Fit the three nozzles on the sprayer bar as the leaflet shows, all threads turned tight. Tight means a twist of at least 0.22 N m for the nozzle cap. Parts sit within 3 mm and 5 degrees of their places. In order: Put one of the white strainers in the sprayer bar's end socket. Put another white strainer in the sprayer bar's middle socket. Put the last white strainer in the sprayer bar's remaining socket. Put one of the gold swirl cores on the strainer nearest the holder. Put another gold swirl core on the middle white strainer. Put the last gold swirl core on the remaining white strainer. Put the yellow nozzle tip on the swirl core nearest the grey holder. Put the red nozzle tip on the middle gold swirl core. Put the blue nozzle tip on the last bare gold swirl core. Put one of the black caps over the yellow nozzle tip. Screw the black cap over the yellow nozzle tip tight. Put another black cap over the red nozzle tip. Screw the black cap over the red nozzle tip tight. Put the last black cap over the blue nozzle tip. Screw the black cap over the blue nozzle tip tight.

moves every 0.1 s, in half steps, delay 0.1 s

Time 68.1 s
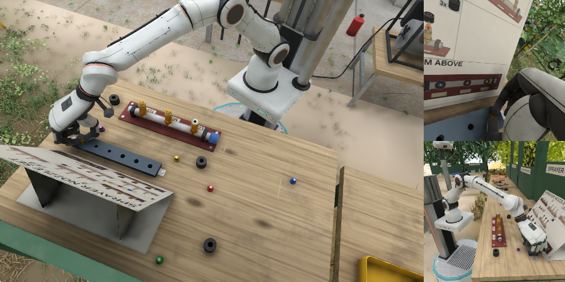C557 R407692364501600500408501460002t524548655i526580657m509561600r486557589l470556580e521603435

hold
R503496501
R503492501
R500490500
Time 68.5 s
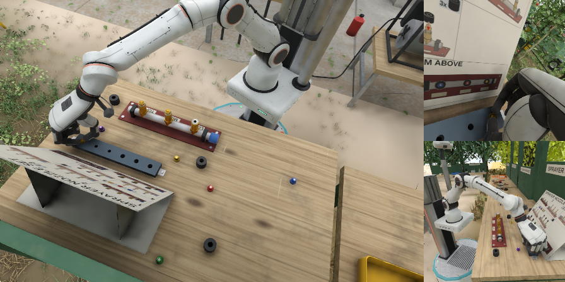C557 R407692364501600500408501460002t524548655i526580657m509562597r486558586l470557578e521603435

R500488500
R503486501
R509480503
R522476503500498500500
